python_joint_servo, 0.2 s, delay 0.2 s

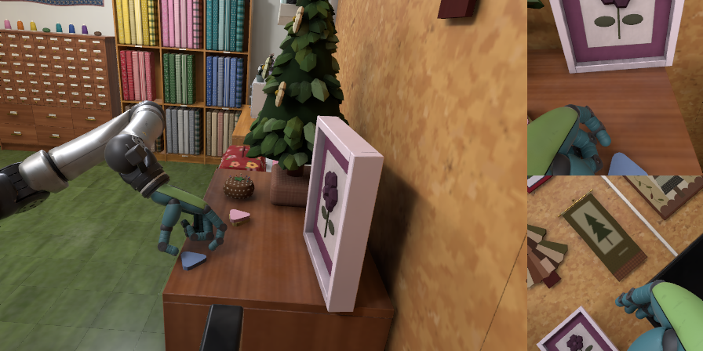R joints 58 52 -15 142 47 -58 121, 420 -116 188, 34 94 2, 89 -33 31, 96, tips 15 -12 123, 21 106 124, 4 106 125, -13 107 122, -28 104 102. L joints -47 130 66 112 73 -73 119, 586 213 14, 39 -37 -84, -70 -71 0, 34, tips 15 -13 110, 15 -81 111, 6 -44 74, -10 -41 66, -22 -39 60. Camera 927 -227 397, -40 83 -38, 89 45 6
right.servo_j([1.018, 0.899, -0.258, 2.483, 0.822, -1.007, 2.106])
right.gripper.move(0.096)
right.move_thumb(0.015, -0.012, 0.123)
right.move_index(0.021, 0.106, 0.124)
right.move_middle(0.004, 0.106, 0.125)
right.move_ring(-0.013, 0.107, 0.122)
right.move_little(-0.028, 0.104, 0.102)
left.servo_j([-0.824, 2.262, 1.160, 1.949, 1.275, -1.278, 2.080])
left.gripper.move(0.034)
left.move_thumb(0.015, -0.013, 0.110)
left.move_index(0.015, -0.081, 0.111)
left.move_middle(0.006, -0.044, 0.074)
left.move_ring(-0.010, -0.041, 0.066)
left.move_little(-0.022, -0.039, 0.060)

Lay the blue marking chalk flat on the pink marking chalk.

left.servo_j([-0.837, 2.283, 1.158, 1.928, 1.271, -1.260, 2.080])
left.move_index(0.015, -0.080, 0.111)
left.move_middle(0.006, -0.044, 0.073)
left.move_little(-0.021, -0.039, 0.060)
